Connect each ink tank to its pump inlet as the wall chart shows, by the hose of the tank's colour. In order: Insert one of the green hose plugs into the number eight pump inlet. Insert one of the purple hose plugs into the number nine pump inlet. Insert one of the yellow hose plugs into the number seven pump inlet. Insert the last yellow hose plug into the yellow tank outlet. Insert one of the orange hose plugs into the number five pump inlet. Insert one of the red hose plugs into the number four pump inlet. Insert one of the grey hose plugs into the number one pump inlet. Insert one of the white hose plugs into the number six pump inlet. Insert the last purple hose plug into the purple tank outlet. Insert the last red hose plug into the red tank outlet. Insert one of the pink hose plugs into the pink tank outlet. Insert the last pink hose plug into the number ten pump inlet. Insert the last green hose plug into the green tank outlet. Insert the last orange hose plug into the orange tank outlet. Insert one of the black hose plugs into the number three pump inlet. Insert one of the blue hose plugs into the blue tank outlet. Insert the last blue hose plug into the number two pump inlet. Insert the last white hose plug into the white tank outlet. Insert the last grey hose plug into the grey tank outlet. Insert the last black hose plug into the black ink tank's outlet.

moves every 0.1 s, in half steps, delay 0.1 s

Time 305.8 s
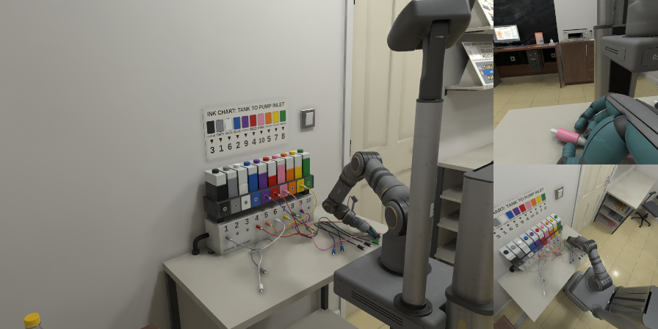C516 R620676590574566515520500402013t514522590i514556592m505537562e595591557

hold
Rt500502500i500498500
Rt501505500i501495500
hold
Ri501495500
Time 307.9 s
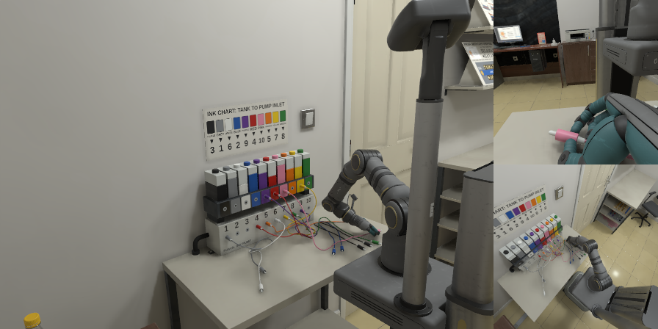C516 R619672590573566517523500403003t515527590i517547592m505537556e595587556

R473408507497436505500i500489494
R469416510497428505500m500501498
R468428512495424505500i499489493
R466436513495422505500
R464442513495420503500
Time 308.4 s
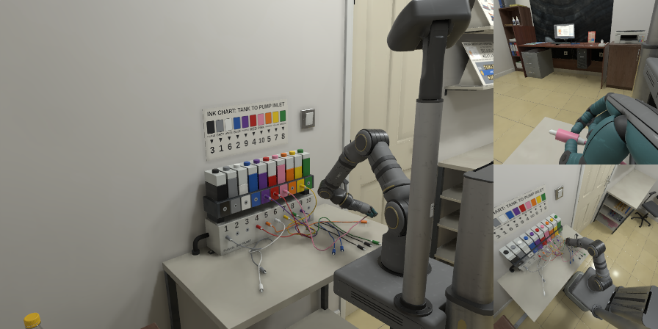C516 R614655592558569544560500420003t514527591i515547593m505537553e594567541

R463448516495420503500t503512494i503488492
R461454518494422501500i502488492
R460460520492422502500t502511495i502489493
R454468522492422502500
R447476526492420502500t501512494i501488492
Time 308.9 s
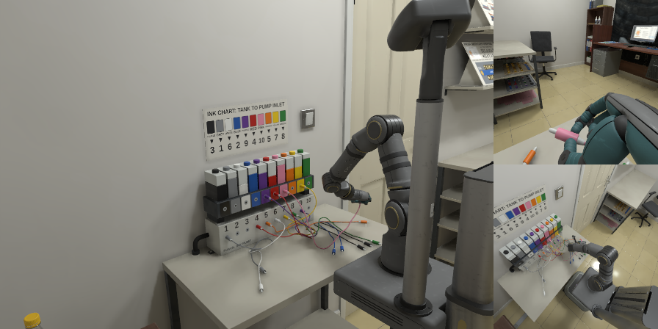C516 R604643596521573565595500470003t515527591i516547593m505538553e598554523

R437492530494422500500t502514492i500486490
R429508536494424500500t503517490i501484488
R421534540496432499500t504519489i503482486
R416556544496442499500t503520488i504481485
R413574548496456501500t503522486i505480483
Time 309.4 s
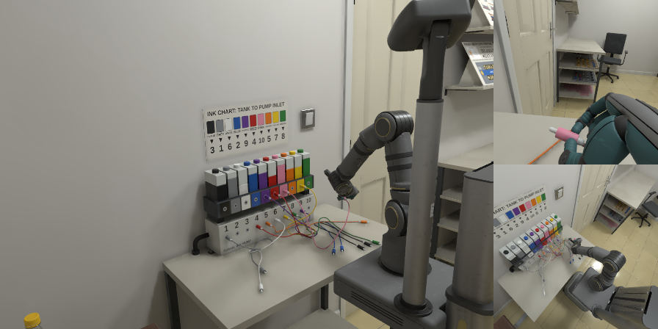C516 R587641603478577560594500534003t515527591i515547592m505538553e600551517

R412582553498468500500
R422576559499478502500e476558593
R431562561500486502500
R446542557500494502500
R458526548
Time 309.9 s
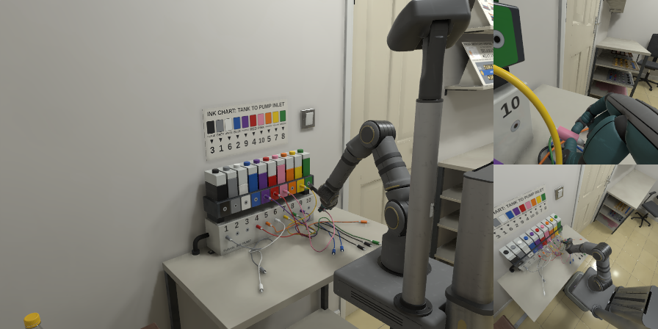C516 R570656613465578551583500556002t515528591i515547592m505538553e595561535

R477512531
R492504516
Rt502518488i504482486
Rt502514492i503486490m500501499
Rt501511495i502489493
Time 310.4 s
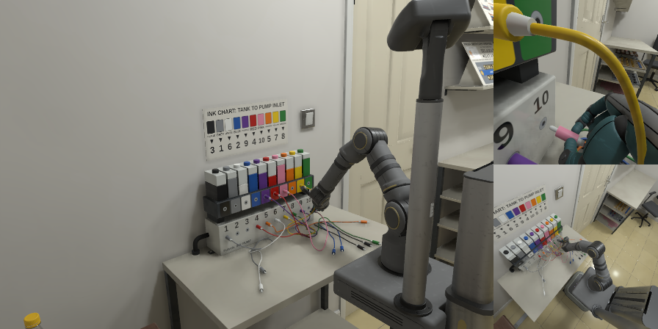C516 R563661621464578551582500558002t515528591i515547592m505538553e592567540

hold
R501498504495500495500t501511494m500499500
R500496506487500491500
R498496509483500488500
R498496509483500490500
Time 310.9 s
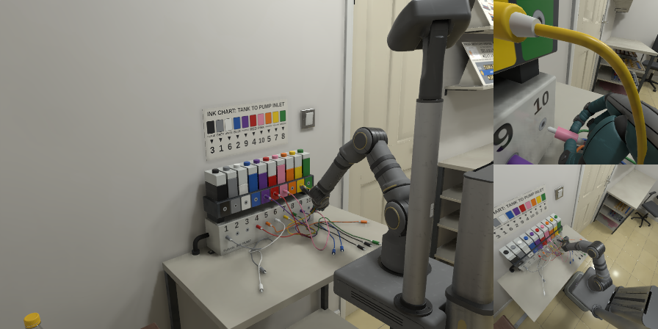C516 R563661621466580549582500558003t515527591i517547593m505538552e592567541

R496498509488500493500
R494498510
R492500510
R492498510
hold
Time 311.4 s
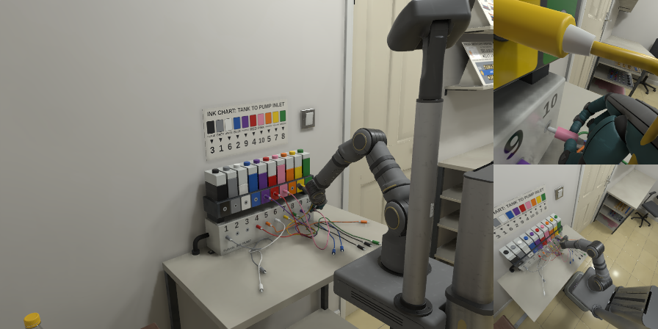C516 R562660623470586542582500558003t515527591i517547593m505538552e592568542

R497498505t503512494i501488492m500500501
Rt503515492i501486490
Rt504517491i503484488
Rt502515492i503486490
Rt503517490i504484488
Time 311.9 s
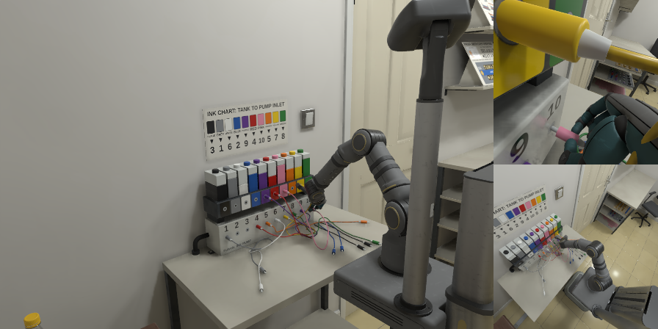C516 R561660624470586542582500558003t514527591i515547592m505538553e592568542

R497500503t503519489i504482486
R493498506t504521487i505481484
R488498509t504522486i505480483
R484500512
R481502515
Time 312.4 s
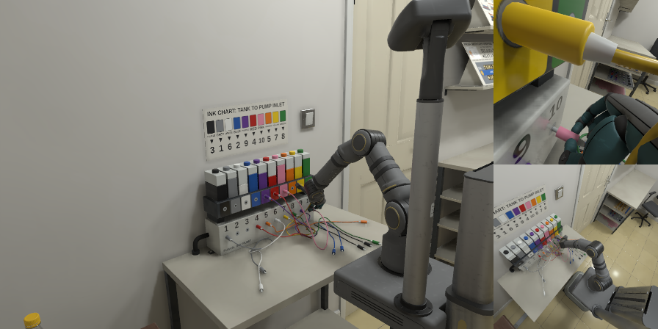C516 R561660624470586542582501557003t514527591i515547592m505538553e591569542

R479500516
R479498516
hold
R493498504
R503498495
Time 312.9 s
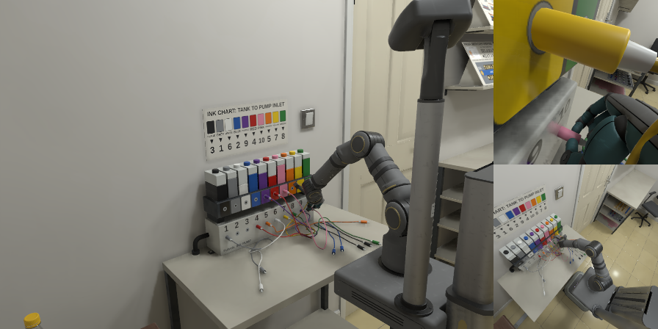C516 R560660626470586542582500557002t513528590i515548593m505538553e590571544

R505498495
R502498500
hold
Rt503521486
Ri505480484
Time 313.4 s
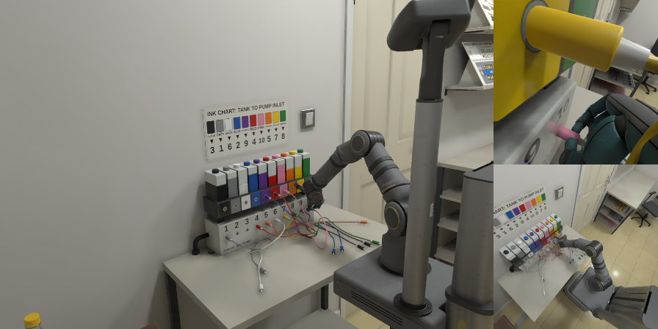C516 R560660626470586542582501558002t515528591i515547593m505538553e591570543

Ri505479483
hold
Rt503520488i505481485
Rt501510495i502490494
Rt500499500i500500501
Ri500501500
Rt501498500i500502500
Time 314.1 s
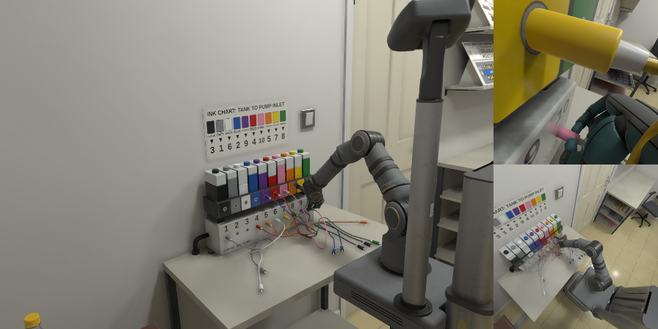C516 R560660626470586542582500558003t514528591i515548593m505538553e591570543

Rt501498500i500502499
Rt500496500i499504500
Rt499494500i499508499m500499504
Rt499497500i499506499m500500505
Rt500499500i500503499m500500505
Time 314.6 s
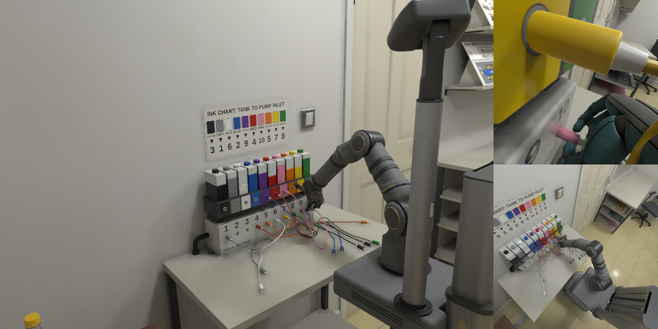C516 R560660626470586542582500558010t514523591i515553593m505537554e591570543

Rt500501500m500500505
Rm500500504
Rt500501500m500499504
R506482492
R516456480m500500501
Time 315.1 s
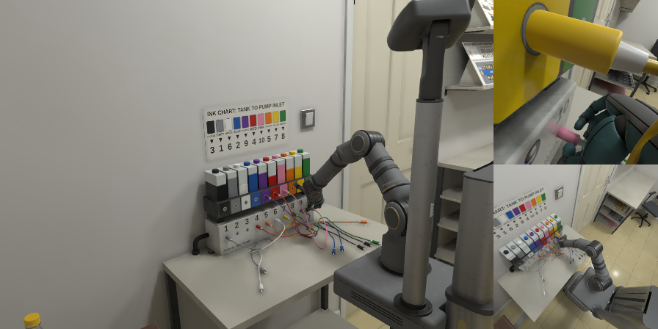C516 R560660626470586542582500558011t514523591i515556592m505537562e591570543

R531438466499482494500
R544438454494458485500
R554454452490434478500
R556470453490420476500
R554482460490416476500
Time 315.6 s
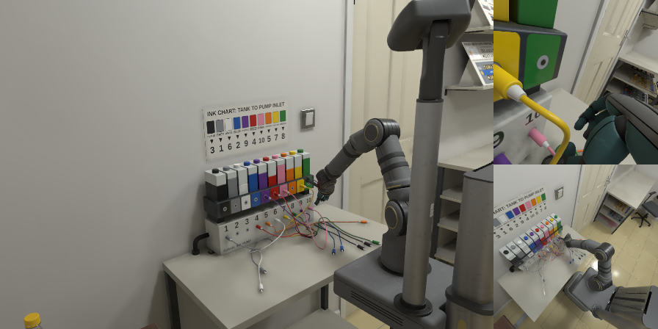C516 R568649617468590531563496578011t514523591i515556592m505537562e598559532

R549490465490418476500
R539494474490428478500e502484467
R529496484492444484500e476492479
R516494492495458489500e472498488
R515498494496466491500
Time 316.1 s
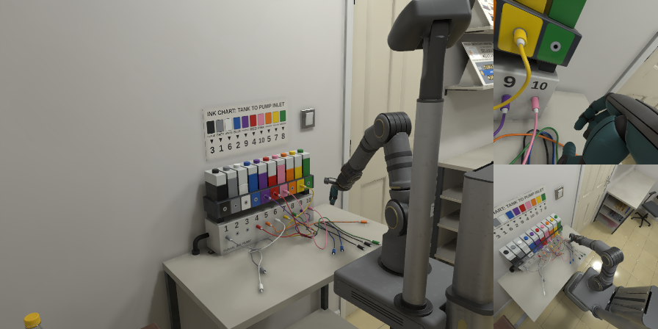C516 R577647610472596509515495599011t514523591i515556592m505537562e602553522

R515498494496468493500
R515500494494466491500
R517498494493450489500
R521498495494432485500
R520498497495442487500
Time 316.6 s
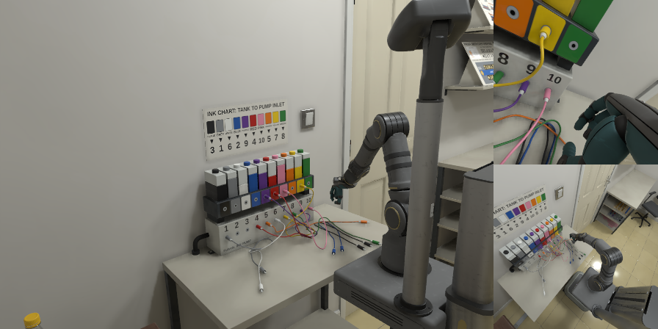C516 R581646608480598496480499598011t514523591i515556592m505537562e601553522

R512500499496466493500
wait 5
R498500500
hold
hold
R499500502
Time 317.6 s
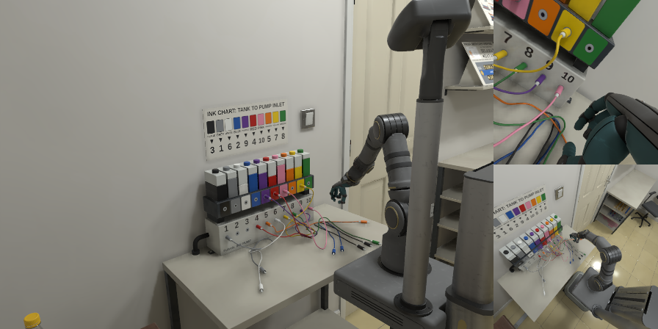C516 R583646607485598491460503592011t514523591i515556592m505537562e602554525

hold
hold
R510500498498468492500t500498500i500502500
R519502493497436486500t499492500i499507500
R530504486493412481500t498488501i498512500
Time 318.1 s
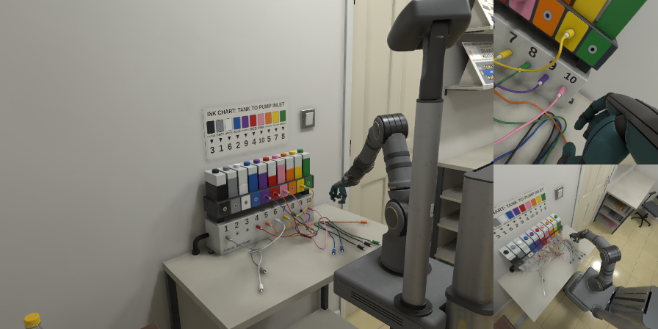C516 R583646607487599490456503590012t514523591i515556592m505537562e602555526

R533508482491408480500t499486505i498516505
R536510472486410479500t499484510i499517512
R541512467480412478500t500484512i500512512
R547514457472416478500t502489508
R550518452464418478500t501495504i501503503
